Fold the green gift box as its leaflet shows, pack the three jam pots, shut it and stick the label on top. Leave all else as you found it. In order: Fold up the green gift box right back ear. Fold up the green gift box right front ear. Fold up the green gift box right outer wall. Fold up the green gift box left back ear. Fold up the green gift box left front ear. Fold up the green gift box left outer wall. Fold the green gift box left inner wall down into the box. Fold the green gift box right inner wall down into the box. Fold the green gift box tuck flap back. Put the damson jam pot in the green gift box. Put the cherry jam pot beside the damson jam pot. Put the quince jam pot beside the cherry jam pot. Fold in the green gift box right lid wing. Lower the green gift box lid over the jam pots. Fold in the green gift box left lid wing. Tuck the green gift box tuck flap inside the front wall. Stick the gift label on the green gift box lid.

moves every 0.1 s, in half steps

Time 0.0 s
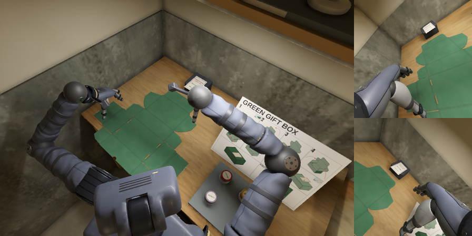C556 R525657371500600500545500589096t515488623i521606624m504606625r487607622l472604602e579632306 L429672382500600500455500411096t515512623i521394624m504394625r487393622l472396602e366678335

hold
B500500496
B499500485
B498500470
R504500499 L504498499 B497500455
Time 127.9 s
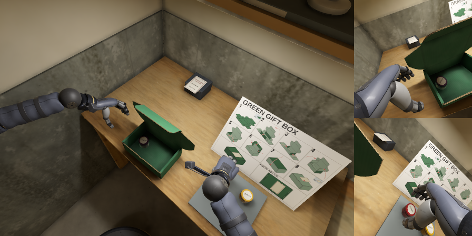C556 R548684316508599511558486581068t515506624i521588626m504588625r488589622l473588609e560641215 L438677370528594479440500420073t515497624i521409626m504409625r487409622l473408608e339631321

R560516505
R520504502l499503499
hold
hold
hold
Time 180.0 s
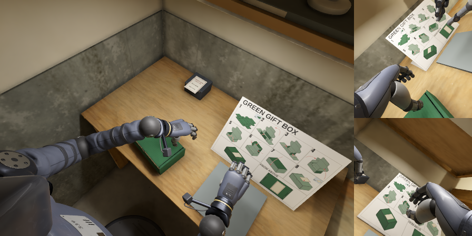C556 R553665311541565565534424555022t515529625i521565626m504565626r487565622l472567609e504688197 L511681348516598507410517460066t514494625i521413625m504412625r487413622l472412609e408673332

R494498500 L494496500
L493496498
hold
hold
R504502501
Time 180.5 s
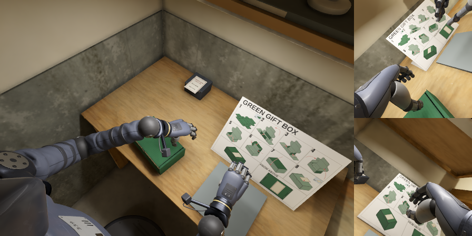C556 R552665311541564565534423555022t515529625i521565626m504565626r487565622l472567609e504688197 L510681347516598508410518460066t514494625i521413625m504412625r487413622l472412609e408673332

hold
hold
hold
hold
R488502502493496504500 L499500532505494494500t501497500i500502500m500503500r500502500l500501500
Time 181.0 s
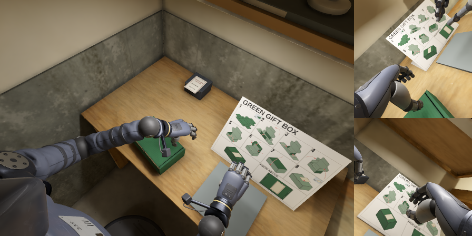C556 R552665311540565564535424555022t515529625i521565626m504565626r487565622l472567609e504688197 L510681348517598508410519460066t515494625i521413625m504412625r487413622l472412610e408673332

R472504504484494509500 L494498562509488487500t501495500i500503500m500502500r500505500l500504500
R462504505480492510500 L488498583514484483500t500498500i500503500m500503500r500503500l500500499
R458504506477492513500 L487498596515480481500t500497500i500502500m500501500r500505500l499502499
R456506507473490514500 L488498604516478478500t500488499i500507500m500504500r500504500l499501498
R454506508473488514500 L487500608518476476500t500496500i500505500m500505500r500505500l499500498
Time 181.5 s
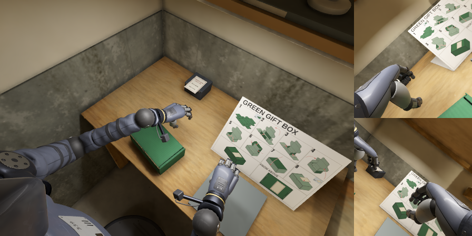C556 R542667312529580553537440570022t515529625i521565626m504565626r487565622l472567609e510687202 L508680371529593523422537450055t515487624i521418625m504416625r487419622l473418610e402673332

R452508506471488515500 L488500610520476475500t500496500i500505500m500505500r500504500l500501499
R450508507470488518500 L490498612520476475500t500497500i500505500m500505500r500505500l500505500
R448508507468488518500 L491498609518478478500i500505500m500505500r500504500l500506500
R449508509468486518500e532486563 L496498604517480480500t500496500i500505500m500505500r500505500l500505500
R449510509470486518500e545478559 L504498595513482481500t500497500i500504500m500505500r500504500l500504500
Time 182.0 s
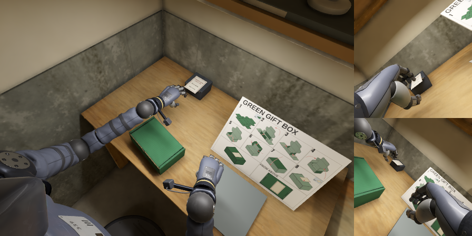C556 R525670313508596528534471589022t515529625i521565626m504565626r487565622l472567609e517685217 L506679405541578546445562444039t515480624i521427625m504425625r487427622l473424609e404675329

R450510509470488518500e545476558 L509500585510486486500t500497500i500505500m500505500r500505500l500505500
R454510508471490515500e536476556 L515500569508490491500t500496500i500504500m500505500l500504500
R454508508473490514500e530474551 L521502554505494494500t500496500i500503500m500505500r500503500l500503500
R456508507475490514500e529474546 L524522543503496495500i500502500m500501500
R460506506477490513500e525474542 L526544536t501489498i500506499m500502500l500501500
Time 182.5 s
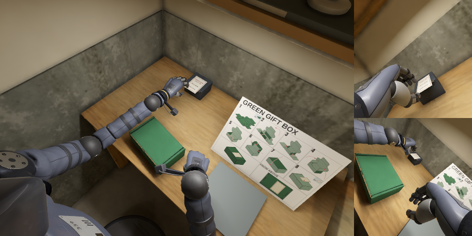C556 R512673314493600502527500596022t515529625i521565626m504565626r487565622l472567609e527679232 L511683421543573552454568443028t515475624i521432625m504431625r487431622l473429609e416672332

R466506506481492512500e523476535 L525556528t500498500i500501500m500501500l500501500
R475506506484494509500e521478527 L522552523t500493498i500504499m500503499
R486504502491496505500e513488515 L512534511t499504501i500498500m500501500
R494500500e505496503
Li500497501m500499501
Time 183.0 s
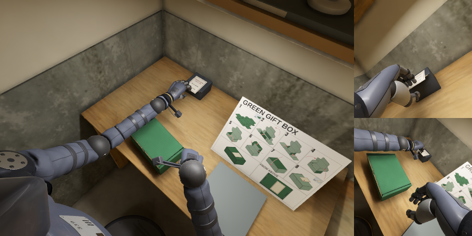C556 R507674315488599492523511597022t515529625i521565626m504565626r487565622l472567609e531674237 L515692426544573553454568443024t515473624i521434625m504433625r487432622l473430609e425670331

hold
hold
hold
R502500501
hold
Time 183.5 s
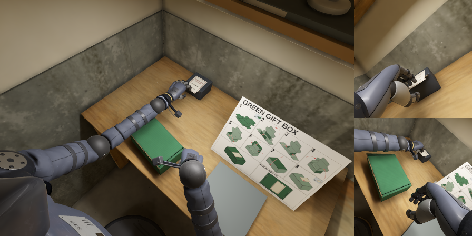C556 R507674315488599492523510597022t515529625i521565626m504565626r487565622l472567609e531674237 L515692425543573553454568443026t515474624i521433626m504432626r487432622l473430609e425670331

hold
hold
L508502512t500496499i500502499m500501499r500502500l500502500
L518506524t501492498i500505499m500502499r500504500l500504500
L523502527t500498500i500501500m500501500l500503500
L520500525t500496499i500502500m500501500r500503500l500503500
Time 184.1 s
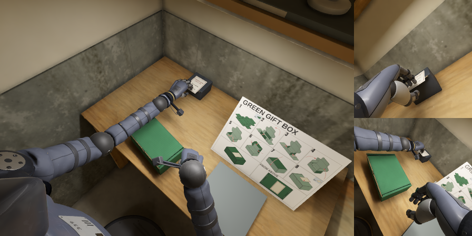C556 R507674315488599492523510597022t515529625i521565626m504565626r487565622l472567609e531674237 L518693429543573553454568443019t515468623i521436625m504434625r487435622l473433609e430665334

L517498522t500503501i500499500m500499500
L513500517t500498500i500502500m500501500r500504500l500504500
L509500510t500501501m500503500
Lt500497500i500503500m500504500r500506500l500505500
Lt500497500i500504500m500504500r500506500l500505500
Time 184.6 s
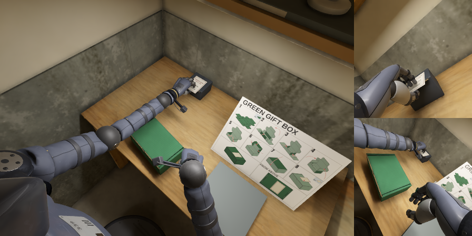C556 R507674315488599492523510597022t515529625i521565626m504565626r487565622l472567609e531674237 L521692433543573553454568443016t515468624i521437625m504436625r487440622l473438609e437659336

Lt500496500i500504500m500504500r500506500l500505500
Li500504500m500504500r500506500l500505500
Lt500497500i500504500m500504500r500505500l500505500
Lt500496500i500504500m500504500r500501499l500504500
Lt500495500i500504500m500504500
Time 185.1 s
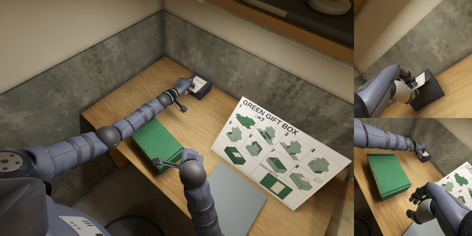C556 R507674315488599492523510597022t515529625i521565626m504565626r487565622l472567609e531674237 L521692433543573553454568443007t515465625i521444625m504443625r487446623l473446609e436660336

Lt500499500m500505500
Lt500494498m500501499r501501500
Lt501492497i499503498
hold
Lt501493498i500504498m500503499
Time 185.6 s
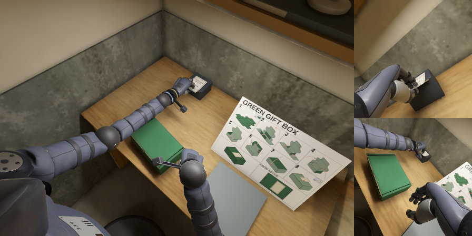C556 R507674315488599492523510597022t515529625i521565626m504565626r487565622l472567609e531674237 L521692433544573553454569444003t515462624i521444625m504443625r488447622l473447609e436660336

Li500505499r500502499
Lt500493498
Lt500492498i499506498m501504499r500503499
L498502501t501491498
L498492501t501490497i500507498
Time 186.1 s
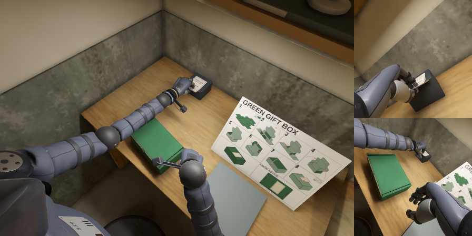C556 R507674315488599492523510597022t515529625i521565626m504565626r487565622l472567609e531674237 L521691433544573553454569444001t515461624i521445625m504444625r487447622l473447609e436660336

L498480499t501490496i500508497m500504498r501503498l500501500
L497466497t500490497i500509497m500504498r501504498
L494452494500500500500t500491497m500504498l500501500
L489432485507500496500r500499500
L482420474515500489500
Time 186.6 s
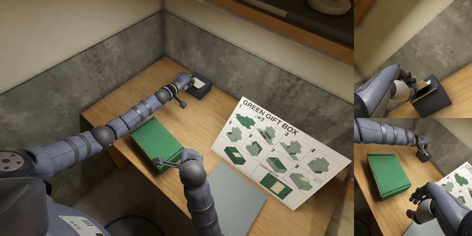C556 R507674315488599492523510597022t515529625i521565626m504565626r487565622l472567609e531674237 L520681432544571554455570445000t515458623i522447625m504446625r488450620l473448609e430663337

L468418455523502480500l500501500
L451428435526504475500
L445456414520504477500
L446484399511506482500
L452498383508508485500
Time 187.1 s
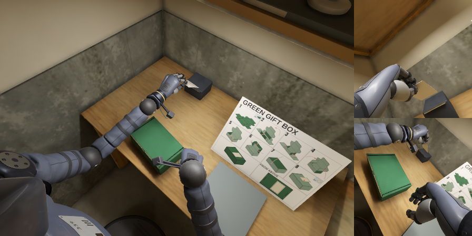C556 R507674315487599492523510597022t515529625i521565626m504565626r487565622l472567609e531674237 L508665412558552564468586460000t515458623i522447625m504446625r488448620l473449609e414679320

L455502367507508488500
L456502356505508488500
L457500352503508489500
L456500356503506491500
L455502365504506493500
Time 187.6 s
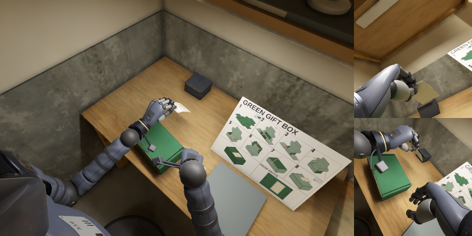C556 R507674315487599492523510597022t515529625i521565626m504565626r487565622l472567609e531674237 L496665374566542562474590465000t515458623i522447625m504446625r488448620l473449609e399689288

L456502382504506493500
L455504399502504493500
L453512422502504493500
L453522443504502493500
L457538461
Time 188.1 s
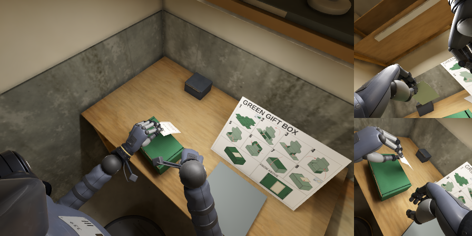C556 R507674315487599492523510597022t515529625i521565626m504565626r487565622l472567609e531674237 L483666349571536561479593469000t515458623i522447625m504446625r488448620l473449609e386685260

L466546471503500497500
L482530482
L494512494i499508497r500499500
L500502500
hold
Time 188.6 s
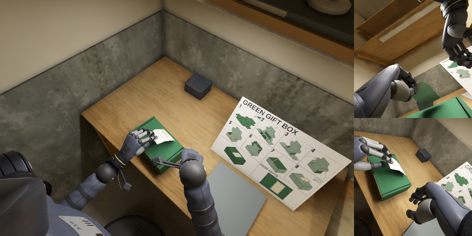C556 R507674315488599492523510597022t515529625i521565626m504565626r487565622l472567609e531674237 L478673345571534561481594470000t515458623i522447625m504446625r488447620l473449609e383682253

R499500502 L500502500
R491502517500496500500e508490514 L501510498503500503500
R479504536500492500500e518478526 L503522497506498505500
R475508547500490500500e525468534 L501528498506498505500
R473508554500488500500e526460538 L498528499
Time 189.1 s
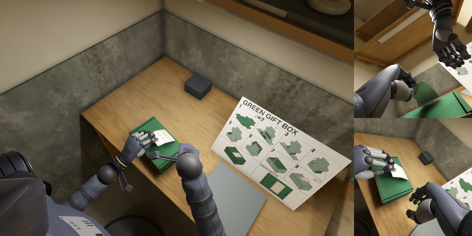C556 R504675322488599492518510598022t515529625i521565626m504565626r487565622l472567609e535670242 L478677345570534563478594473000t515458623i522447625m504446625r488447620l473449609e384682252

R469508557500488500500e524456543 L494526495e491496498
R466508560501488502500e516456547 L491524490e484496501
R464510561501490502500e498470549 L488526489e481496499
R462510560500492500500 L489526491e484496501
R459510556502494499500 L492524494e490496501
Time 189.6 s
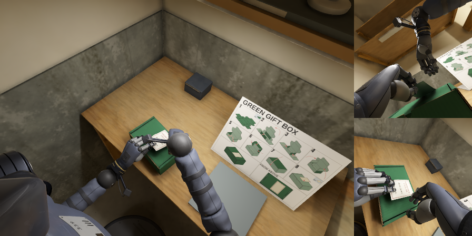C556 R495677338489599489508511599022t515529625i521565626m504565626r487565622l472567609e536660256 L476684342570534563478594473000t515458623i522447625m504446625r488447620l473449609e381681251

R457512553502496501500 L494518495e496498499
R455518545 L497510497e499500498
R455524532 L499504498t501493498i499509496r500499500e499500498
R470530518
R489538505
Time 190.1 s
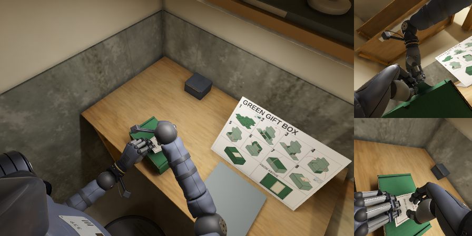C556 R484683349489599490506511599022t515529625i521565626m504565626r487565622l472567609e526660264 L475687342570534563478594473000t515458624i522448625m504446625r488446620l473449609e381681251

R499536498
R503530497
R502524499
R500524500 Lt501491497i498507497r500499500
R499526498
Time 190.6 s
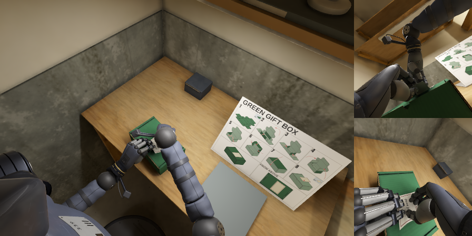C556 R483689349488599492506509599019t515528625i521562625m504563624r487564621l472567609e526662262 L475687342570534563478594473000t515460624i521448625m504446624r488446621l473449609e381681251

R501530496
R501528496496500499500i500504501m500504502 Lt502489496m500502499
R500528494r500503501 L498496501
Ri500506502m500506503
Ri500507502m500507504r500504501
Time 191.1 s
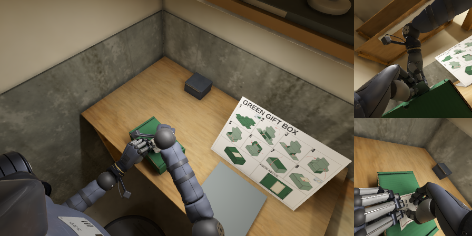C556 R483690350489599493506508600018t515529625i521561624m504561623r487563621l472567609e525663261 L475687342570534563478594473000t515460624i520449624m504446624r488445621l473449609e381681251

Ri500508502r500504502 Lt501491497i500505498m500502500
Rm500508504r500504502 L499494502t500497499i500502499m500501500
Ri500509502m500508504r500504502 L501492502t500501500i500499500m500499500r500499500l500499500
Rm500509505r500505502 L501490504t500502500i500498500m500497500r500497500l500498500
Ri500509503 L501490504t500498499i500499500m500499499r500499500l500499500
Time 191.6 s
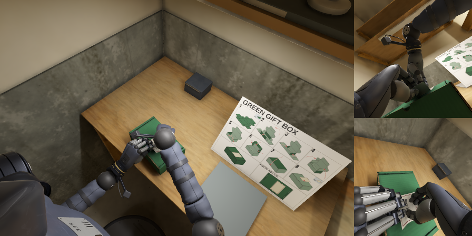C556 R483689349490599493506508600019t515529625i521563625m504562624r488564621l472567609e525663261 L475686342570534563478594473003t514464625i520448624m504445625r488444621l473448609e381681252

Rm499510505 L501492504t500498499i500498500m500499500r500499500l500499500
Ri500509502 L499494504t500499499i500496500m500496500r500497500l500496500
Ri500510502 L496494501t501503499i500491501m500492501r500493501l500489500
Rm500510505r500504501 L494492500t501500499i500495501m500496501r500497501
Rm500511505 L493492496t501501498i500493501m500495501r500496501
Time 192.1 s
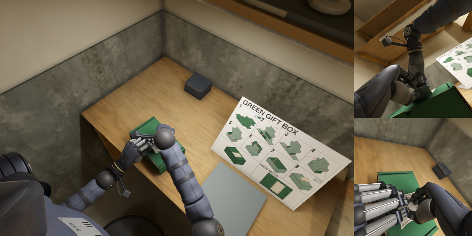C556 R483689349489599493506507600020t515529625i520563625m504563624r488565622l472567609e525663261 L475684342570534563478594474019t514473625i520440625m504439625r488438621l473438609e380681251

Ri501510502 L490492495l500495500
Ri501511502m500512505 L488492493t501496497i501496500m500497500r500497500l500495500
L487490491t501492497i501497500m500498500r500497500
Rm500513506r499504501 L484488488t501489497
Ri501511502 L481486487m500498500l500499500
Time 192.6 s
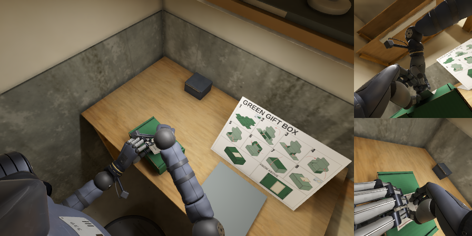C556 R483689349489599493506508600019t515529625i521563625m504562624r488565621l472567609e525663261 L473682340570534563478594474030t514480625i521434625m504435625r488434622l473432609e378679250

Ri501512502m499515506 L481486485t502487497
Rm499517506 L483486486t502486497i500499500r500499500l500499500
Rm499518506 L485486486t502484497
Ri500511501m499518505 L489496491t500500501m500499500l500499500
Ri500509501m498518505 L494498500t499506502
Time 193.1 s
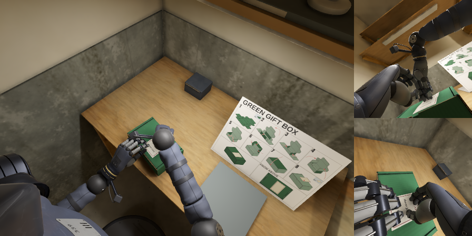C556 R482689348489599493506507600022t515529625i521567626m504563625r487567622l472567609e525663261 L469679336570533563479594474019t516467622i521433625m504433625r488433622l473431609e375676246

Rr500501501 L497500503
Ri500506501
Rm499519505r500501501
Ri500505501
Ri500504501
Rm499519506r500500501
Ri500503501
Rm499520506
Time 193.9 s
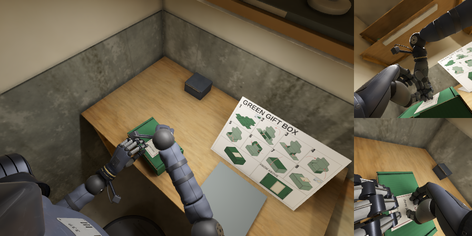C556 R482689349489599493505507600022t515529625i521568626m504563625r488566622l472567609e525663261 L468679336570534563478594474025t515473624i521433625m504433625r488433622l473431609e374675246

Ri500502501 L505504509
Ri500502501 L505504511
Ri500501501m499521506r499500500
hold
hold
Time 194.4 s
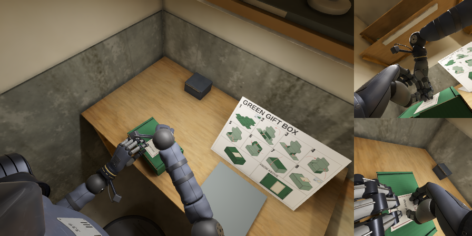C556 R482689349489599493506507600022t515529625i521567626m504564625r487566622l472567609e525663261 L469679336570534563478594474025t515473624i521433625m504433625r488433622l473431609e374676246

R510506499i500501500r500499500 L467498516496500507500t500505500i500496500m500496500r500495500l500495500
R508484498m499521506 L431494527490502516500
R499474498i500498499m499518504 L409490530487504519500t500507500i500493500m500493500r500493500l500493500
R484474490i500497499m500507501r501500500 L399486531487504519500t500503500i500496500m500497500r500497500l500497500
R464480471m501487497 L404484529489504520500t500507500i500492500m500493500r500493500l500493500
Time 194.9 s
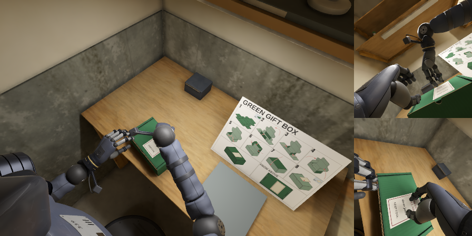C556 R482685348489599490506510599032t515529625i521566626m503584630r487565622l472567609e526662263 L450677343566548558465588467038t515480624i521427626m504426626r488426622l473424609e354666252

R449492457500502500500m501482496 L419486529489502518500t500503500i500497500m500497500r500497500l500497500
R457512461m500485496 L443490532491502513500t500506500i500494500m500494500r500494500l500495500
R473526475m500493497 L466492531493502511500t500503500i500497500m500497500r500497500
R489532491 L480494531495502510500t500504500i500497500m500497500r500497500l500497500
R498530499 L485494532495502510500i500498500m500498500r500498500l500498500
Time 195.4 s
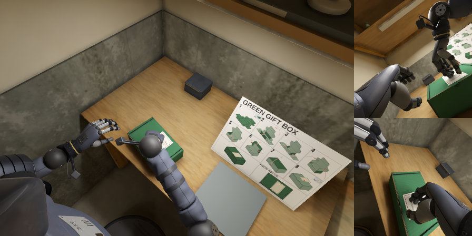C556 R473688340489599491507510599022t515529625i521565625m504565625r488565622l472567609e522666260 L436674351561561551453580461051t515486624i521420626m504420626r488419622l473417609e337654264

R500524500 L487494531494502508500
R500516500e505500496 L491494532494502508500t500502500l500499500
L493494533494502508500m500499500
R501510498m500502502 L496494537496502507500i499499500r500499500l500499500
R501490498r499502500 L498496534496504507500
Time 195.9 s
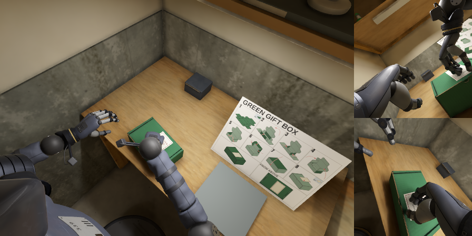C556 R472690340489599492507509599020t515529625i521564625m504563624r488564621l472567609e523666259 L433673360557568546446573458055t515489624i521418626m504418626r488418622l473415609e331647279

R504470501m500503503 L500494534495504506500t500501500i500499500m500499500r500499500
R514464512m500501501r500501500 L501494531495502506500
R528476525m500500499 L502494529497502505500i500499500m500499500r500499500l500499500
R548488540m500499499 L504496526497502505500
R559498549r500499500 L504496528495502506500t500501500i500499500m500499500r500499500
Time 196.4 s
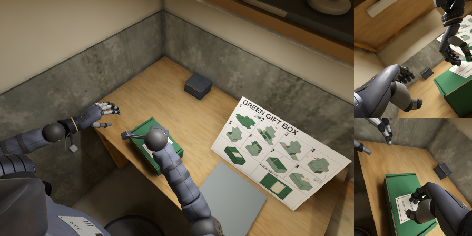C556 R479684345489599490507510599021t515529625i521564625m504565625r488566622l472567609e525662263 L433672368555572542442569457057t515489624i521417626m504417626r488417622l473414609e329641292

R548512542 L504498528495502506500i500499500
R528526525 L506498525497502503500t500501500i500499500m500499500r500499500l500499500
R511530507 L505496524497502503500i500499500m500499500
R502528499 L504494522497502505500t500501500i500499500m500499500r500498500
R500522500 L504496522m500499500r500499500
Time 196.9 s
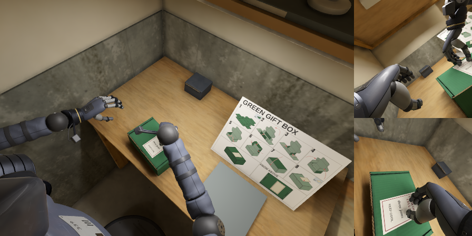C556 R486689351489599491507510599021t515529625i521564625m504564625r487565622l472567609e526661263 L434671375553576538438565456060t515490624i521416626m504416625r488415622l473413609e329635304

R499520498 L504498522499502502500t500502500i500499500m500499500r500499500l500499500
L504498520497502503500m500499500
R501518496m500503502r500502501 L503498518
L502498512499500502500
R501518496i500502501m500504503
